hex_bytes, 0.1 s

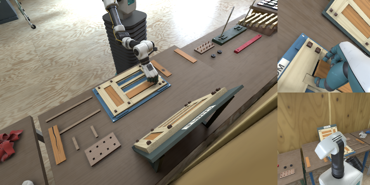R 51 693 637, -1 100 1, 58 1 -82, 28, tips 15 16 124, 15 75 125, 6 44 67, -10 42 59, -22 41 53. Base. Camera 1560, -5 79 61, 100 6 0

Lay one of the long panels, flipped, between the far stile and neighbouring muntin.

8008008007F47FA80EDCF800800800800800800800800800800800800800800800800800800
